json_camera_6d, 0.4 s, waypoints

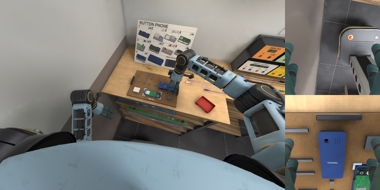R 204 -70 655, -3 50 86, -27 83 -49, 112, tips 19 -66 131, 19 65 131, -19 65 131, -19 -66 131. L -263 121 608, 0 51 86, 99 10 -6, 112, tips 19 66 131, 19 -66 131, -19 -66 131, -19 66 131. Base. Camera 1439, 0 -50 -86
{"right": {"position": [0.204, -0.070, 0.655], "rotation": [0.964, 0.246, -0.106, -0.266, 0.830, -0.491], "gripper": 0.112, "thumb": [0.019, -0.066, 0.131], "index": [0.019, 0.065, 0.131], "middle": [-0.019, 0.065, 0.131], "ring": [-0.019, -0.066, 0.131]}, "left": {"position": [-0.263, 0.121, 0.608], "rotation": [0.117, -0.857, 0.502, 0.993, 0.101, -0.060], "gripper": 0.112, "thumb": [0.019, 0.066, 0.131], "index": [0.019, -0.066, 0.131], "middle": [-0.019, -0.066, 0.131], "ring": [-0.019, 0.066, 0.131]}, "base": [0.000, 0.000, 0.000]}

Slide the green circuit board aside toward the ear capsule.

{"right": {"position": [0.159, -0.055, 0.649], "rotation": [0.960, 0.274, -0.056, -0.266, 0.833, -0.486], "gripper": 0.083, "thumb": [0.019, -0.047, 0.131], "index": [0.019, 0.047, 0.132], "middle": [-0.019, 0.047, 0.131], "ring": [-0.019, -0.046, 0.131]}, "left": {"position": [-0.262, 0.121, 0.608], "rotation": [0.117, -0.857, 0.502, 0.993, 0.101, -0.060], "gripper": 0.112, "thumb": [0.019, 0.066, 0.131], "index": [0.019, -0.066, 0.131], "middle": [-0.019, -0.066, 0.131], "ring": [-0.019, 0.066, 0.131]}, "base": [0.000, 0.000, 0.000]}
